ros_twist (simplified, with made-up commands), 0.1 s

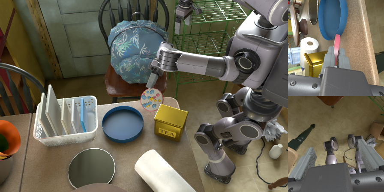R 448 27 992, 0 0 -100, 0 -100 0, 94. L 404 387 865, -12 83 -55, 8 -54 -84, 11. Camera -113 1125 1823, 40 -53 -75, -80 -60 -1

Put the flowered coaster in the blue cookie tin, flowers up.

right_twist: {linear: {x: 0.000, y: 0.001, z: 0.000}, angular: {x: 0.00, y: 0.00, z: 0.00}}
right_gripper: {position: 0.094}
left_twist: {linear: {x: 0.040, y: 0.170, z: 0.024}, angular: {x: -0.01, y: -0.05, z: -0.11}}
left_gripper: {position: 0.000}
